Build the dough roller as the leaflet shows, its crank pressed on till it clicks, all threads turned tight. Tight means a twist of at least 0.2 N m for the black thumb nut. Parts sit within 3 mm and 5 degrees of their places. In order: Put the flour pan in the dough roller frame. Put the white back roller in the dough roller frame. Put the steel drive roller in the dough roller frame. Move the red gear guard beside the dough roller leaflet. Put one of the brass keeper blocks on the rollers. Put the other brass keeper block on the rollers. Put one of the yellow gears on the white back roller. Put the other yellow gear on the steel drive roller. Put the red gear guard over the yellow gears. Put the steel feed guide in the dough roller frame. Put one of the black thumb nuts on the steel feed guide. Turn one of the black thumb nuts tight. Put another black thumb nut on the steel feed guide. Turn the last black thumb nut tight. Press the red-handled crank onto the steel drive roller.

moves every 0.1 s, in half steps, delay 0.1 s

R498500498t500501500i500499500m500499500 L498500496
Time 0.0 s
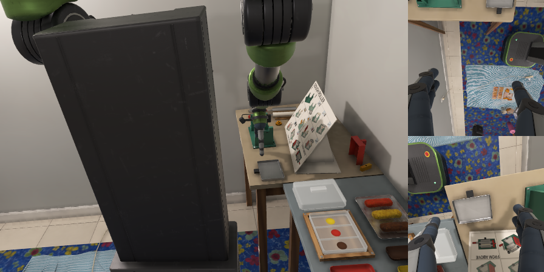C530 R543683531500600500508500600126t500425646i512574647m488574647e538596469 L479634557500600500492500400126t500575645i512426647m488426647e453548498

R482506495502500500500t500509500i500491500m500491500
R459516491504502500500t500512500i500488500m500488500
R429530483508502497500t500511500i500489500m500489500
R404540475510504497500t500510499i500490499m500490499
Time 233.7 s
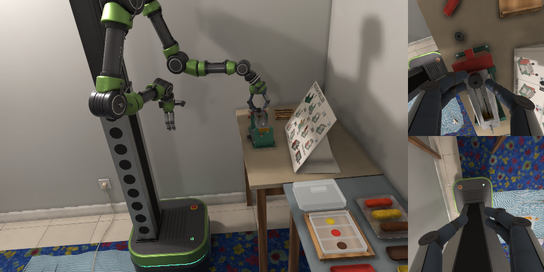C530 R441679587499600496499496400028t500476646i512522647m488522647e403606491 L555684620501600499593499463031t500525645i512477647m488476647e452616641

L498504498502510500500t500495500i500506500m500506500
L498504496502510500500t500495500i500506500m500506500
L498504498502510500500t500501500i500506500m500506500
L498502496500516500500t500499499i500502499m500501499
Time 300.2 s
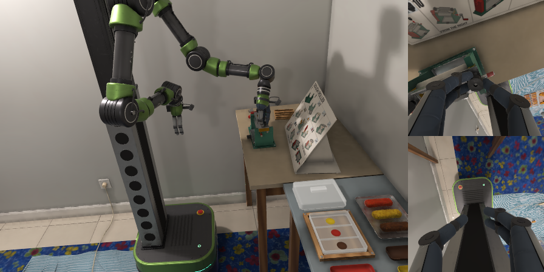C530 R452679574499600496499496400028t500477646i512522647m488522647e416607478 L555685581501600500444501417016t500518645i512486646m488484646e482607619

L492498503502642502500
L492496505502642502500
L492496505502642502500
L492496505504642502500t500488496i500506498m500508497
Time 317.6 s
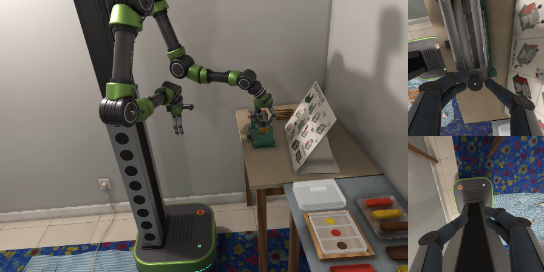C530 R452679574499600496499496400028t500477646i512522647m488522647e416607479 L555685581500600500596500474032t500525646i512476647m488476646e459617622

L496434494490486505500
L495436490479470510500
L497452486465452513500
L501466484453438518500
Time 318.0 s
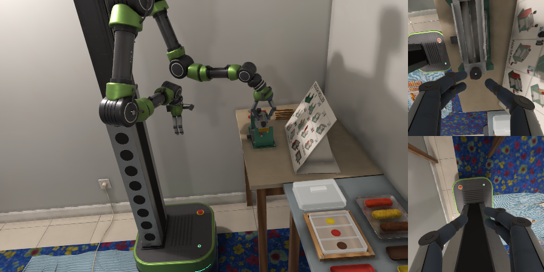C530 R452679574499600496499496400028t500476646i512522647m488522647e416607479 L555675580498600493598501482032t500525646i512476647m488476646e458617623

L505476482447430520500
L511478483445426520500
L517474485443424520500
L523472488443422520500
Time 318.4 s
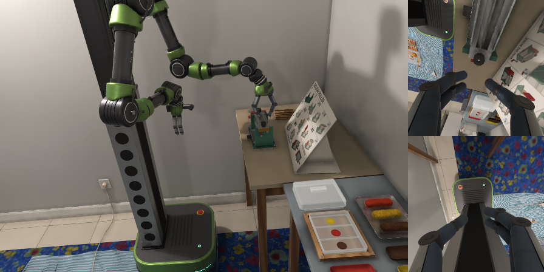C530 R452679574499600496499496400028t500476646i512522647m488522647e416607479 L556671577496593464598512518032t500525646i512476647m488476646e459617624

L531466492443422518500
L538464497445422518500
L542460505445422518500
L545460513445422518500
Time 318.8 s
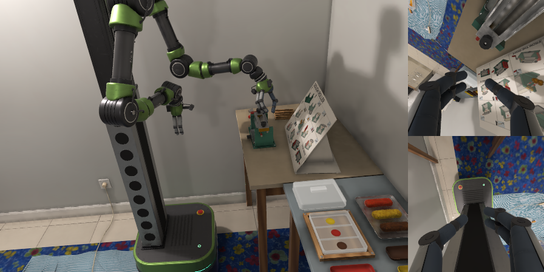C530 R452679574499600496499496400028t500477646i512522647m488522647e416607479 L561665576508578438580532551032t500525646i512476647m488476646e458617626

L550458520445422518500
L552458528445422518500
L553458536445422518500
L554460546447422518500
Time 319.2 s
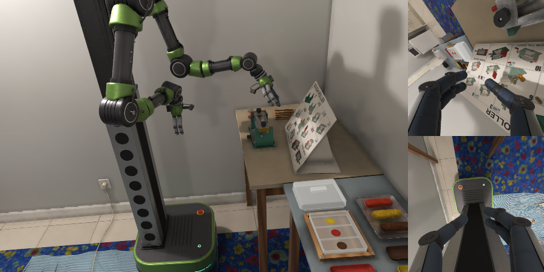C530 R452679574499600496499496400028t500477646i512522647m488522647e416607479 L570658579531558425550557565032t500525646i512476647m488476646e458618628

L554462554447422518500
L553464562447422518500
L549468571445420518500
L546472579447420518500
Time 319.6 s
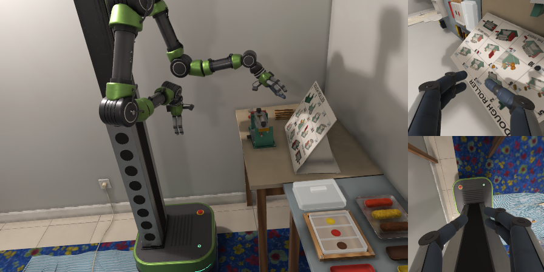C530 R452679574499600496499496400028t500476646i512522647m488522647e416607479 L580651588558541430515579559032t500525646i512476647m488476646e457618629

L543476587447420518500
L536478586449424518500
L525486564463446513500
L511492535479468508500
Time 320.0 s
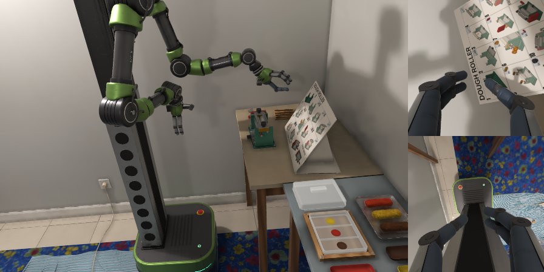C530 R452679574499600496499496400028t500477646i512522647m488522647e416607478 L588647602581531450486593534032t500525646i512476647m488476646e457618631

L503498512
hold
hold
hold
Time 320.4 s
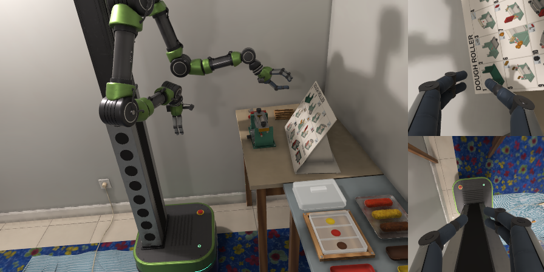C530 R452679574499600496499496400028t500477646i512522647m488522647e416607478 L589646605585530456481595526032t500525646i512476647m488476646e457618631

L504498530484476505500
L511496563469452510500
L513496593455432515500
L510498604449424518500
L500504606447422518500
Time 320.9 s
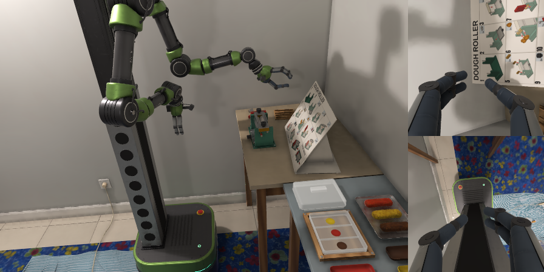C530 R452679574499600496499496400028t500477646i512522647m488522647e416607478 L591646613591529469473596509032t500525646i512476647m488476646e456618632

L494508607447420520500
L484514605447420520500
L477518602447420520500
L467522599447420520500
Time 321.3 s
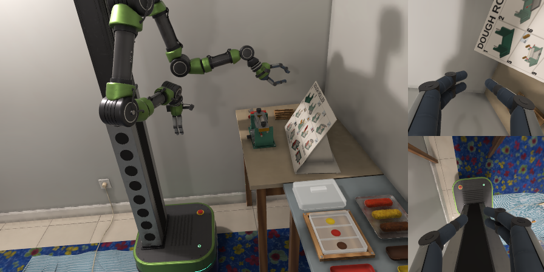C530 R452679574499600496499496400028t500477646i512522647m488522647e416607478 L591647632594534500468589469032t500525646i512476647m488476646e456618634

L461524593449420520500
L454528588449420520500
L448530580447420520500
L441532573447420520500
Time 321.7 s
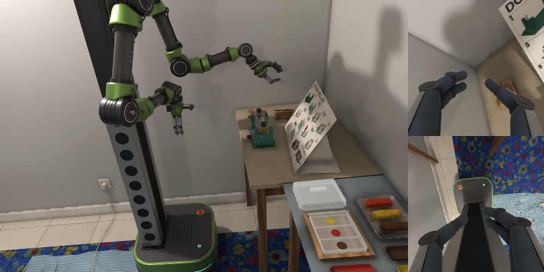C530 R452679574499600496499496400028t500477646i512522647m488522647e416607478 L586651648583548528481572433032t500525646i512476647m488476646e455618635

L437532565447420520500
L434532555447422522500
L431532547447422522500
L428530535447422522500
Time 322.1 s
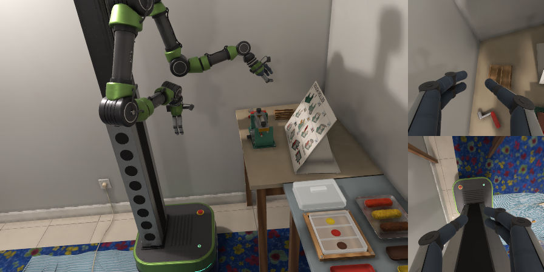C530 R452679574499600496499496400028t500477646i512522647m488522647e416607478 L576656660560567543508548413032t500525646i512476647m488476646e453619636

L426528528447420522500
L425524518447422522500
L426522509447422522500
L430518501447424522500
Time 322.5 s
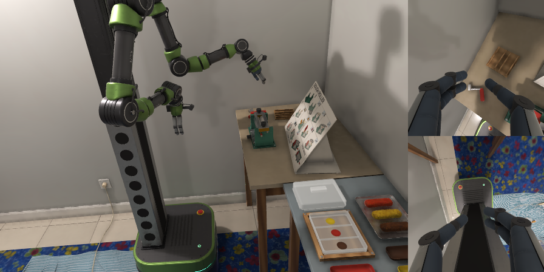C530 R452679574499600496499496400028t500477646i512522647m488522647e416607478 L564661665532586540542525413032t500525646i512476647m488476646e453619637

L435514495449426522500
L447508490457438519500
L459504489465452515500
L473502492479470510500
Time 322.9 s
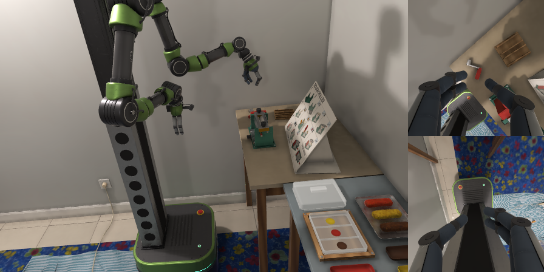C530 R452679574499600496499496400028t500477646i512522647m488522647e416607478 L553664665508597522572510431032t500525646i512476647m488476646e452619638

hold
hold
hold
L498500496
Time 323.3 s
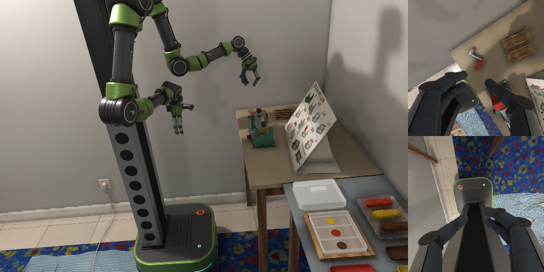C530 R452679574499600496499496400028t500477646i512522647m488522647e416607478 L550664664502599514580507441032t500525646i512476647m488476646e451619638

hold
R496506498 L498504496
R496516498e496524522 L498514496e521510508
R496532498e496540522 L498530498e521526508
R496550498e498558522 L498548498e521542508
R496566498e498566524 L498562498e521550508
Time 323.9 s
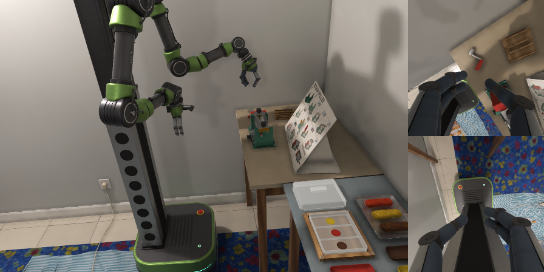C530 R452681574499600496499496400028t500477646i512522647m488522647e416608479 L550666664502599514580507441032t500525646i512476647m488476646e451620638

R496568498e498568524 L498566498e521552508
R496566498e498568522 L498562496e521552508
R496562498e498568522 L498560496e521552508
R496560498e498568522 L498558496e521552508
